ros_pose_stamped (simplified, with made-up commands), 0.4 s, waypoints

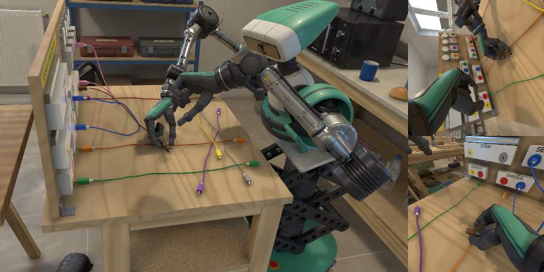R 551 127 20, -18 53 -83, 95 30 -1, 13, tips 15 28 124, 15 68 125, 7 44 74, -10 40 66, -21 39 60. L 551 267 179, 66 24 -71, -35 94 0, 18, tips 16 -24 125, 15 -70 125, 6 -43 74, -10 -40 66, -21 -39 60. Base. Camera 715 1016 569, -26 -83 -50, -96 25 9
right_pose: {position: {x: 0.5511, y: 0.1274, z: 0.0196}, orientation: {x: -0.565, y: -0.771, z: -0.168, w: 0.239}}
right_gripper: {position: 0.0131}
right_thumb: {thumb_x: 0.0153, thumb_y: 0.0279, thumb_z: 0.1242}
right_index: {index_x: 0.0150, index_y: 0.0679, index_z: 0.1251}
right_middle: {middle_x: 0.0066, middle_y: 0.0440, middle_z: 0.0737}
right_ring: {ring_x: -0.0096, ring_y: 0.0403, ring_z: 0.0656}
right_little: {little_x: -0.0214, little_y: 0.0391, little_z: 0.0597}
left_pose: {position: {x: 0.5511, y: 0.2665, z: 0.1790}, orientation: {x: -0.163, y: 0.911, z: 0.065, w: 0.374}}
left_gripper: {position: 0.0180}
left_thumb: {thumb_x: 0.0156, thumb_y: -0.0237, thumb_z: 0.1246}
left_index: {index_x: 0.0152, index_y: -0.0700, index_z: 0.1253}
left_middle: {middle_x: 0.0061, middle_y: -0.0435, middle_z: 0.0739}
left_ring: {ring_x: -0.0100, ring_y: -0.0405, ring_z: 0.0657}
left_little: {little_x: -0.0211, little_y: -0.0388, little_z: 0.0601}
base: {forward: 0.0000, left: 0.0000, turn_left: 0.000}

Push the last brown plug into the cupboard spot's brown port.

right_pose: {position: {x: 0.5509, y: 0.1268, z: 0.0131}, orientation: {x: -0.566, y: -0.771, z: -0.169, w: 0.238}}
right_gripper: {position: 0.0059}
right_thumb: {thumb_x: 0.0153, thumb_y: 0.0319, thumb_z: 0.1242}
right_index: {index_x: 0.0153, index_y: 0.0617, index_z: 0.1251}
right_middle: {middle_x: 0.0066, middle_y: 0.0441, middle_z: 0.0738}
right_little: {little_x: -0.0210, little_y: 0.0392, little_z: 0.0592}
left_pose: {position: {x: 0.5505, y: 0.2662, z: 0.1797}, orientation: {x: -0.163, y: 0.910, z: 0.065, w: 0.374}}
left_thumb: {thumb_x: 0.0155, thumb_y: -0.0238, thumb_z: 0.1246}
left_index: {index_x: 0.0150, index_y: -0.0697, index_z: 0.1253}
left_middle: {middle_x: 0.0066, middle_y: -0.0428, middle_z: 0.0733}
left_ring: {ring_x: -0.0100, ring_y: -0.0406, ring_z: 0.0657}
left_little: {little_x: -0.0209, little_y: -0.0387, little_z: 0.0601}
base: {forward: 0.0001, left: -0.0001, turn_left: 0.000}
